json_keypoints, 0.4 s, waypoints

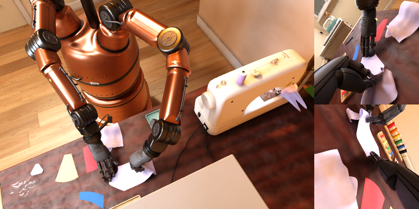R 535 298 732, 8 -11 -99, 68 73 -3, 26, tips 47 87 63, 22 121 81, 4 130 84, -15 121 82. L 515 451 781, 2 0 -100, -71 71 -1, 0, tips 13 -32 104, 18 -44 105, 3 -44 105, -11 -38 102. Camera 737 663 1635, -48 -24 -85, -35 93 -7
{"right": {"points": [526.2, 311.6, 850.9, 519.7, 281.1, 732.8, 550.9, 314.8, 731.3], "thumb": [46.9, 87.2, 62.6], "index": [22.3, 121.3, 80.7], "middle": [3.9, 130.2, 84.1], "ring": [-14.9, 121.5, 82.1]}, "left": {"points": [513.5, 451.0, 901.4, 508.2, 457.8, 781.3, 522.3, 443.7, 781.5], "thumb": [12.7, -31.9, 104.5], "index": [17.6, -44.3, 105.2], "middle": [3.2, -43.9, 104.9], "ring": [-10.9, -38.1, 102.3]}}

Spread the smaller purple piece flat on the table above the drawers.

{"right": {"points": [531.1, 307.4, 848.9, 524.2, 276.4, 731.1, 553.6, 307.9, 729.0], "thumb": [47.1, 87.2, 62.1], "index": [22.5, 122.3, 80.0], "middle": [2.4, 123.2, 91.2], "ring": [-14.6, 120.9, 81.8]}, "left": {"points": [517.6, 447.6, 899.8, 512.3, 454.4, 779.7, 526.5, 440.3, 780.0], "thumb": [12.9, -33.4, 104.0], "index": [17.7, -42.7, 104.3], "middle": [3.6, -43.0, 104.2], "ring": [-10.9, -38.0, 102.3]}}
